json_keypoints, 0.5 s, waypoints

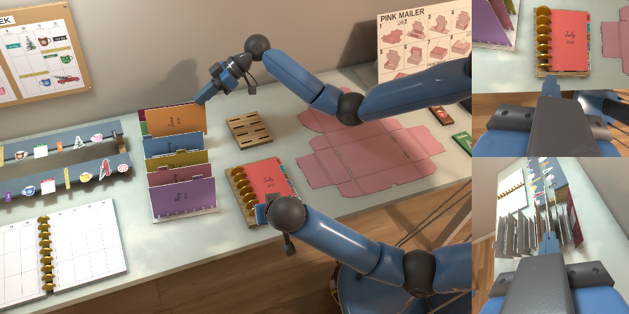R 729 -462 191, 76 22 -61, 12 -97 -21, 1. L 578 -113 104, 3 -57 -82, -100 -5 0, 0. Base. Camera 759 470 1035, -10 -64 -77, -99 12 3
{"right": {"points": [637.9, -488.6, 264.5, 727.7, -451.7, 193.3, 730.2, -471.9, 188.9]}, "left": {"points": [574.9, -45.1, 203.0, 568.1, -113.5, 104.2, 588.1, -112.6, 104.1]}, "base": [0.0, 0.0, 0.000]}

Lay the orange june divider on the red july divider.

{"right": {"points": [601.7, -505.0, 355.7, 694.0, -470.3, 286.7, 695.7, -489.6, 282.1]}, "left": {"points": [575.0, -45.0, 202.9, 568.1, -113.5, 104.1, 588.2, -112.5, 104.1]}, "base": [-0.1, -0.1, 0.000]}
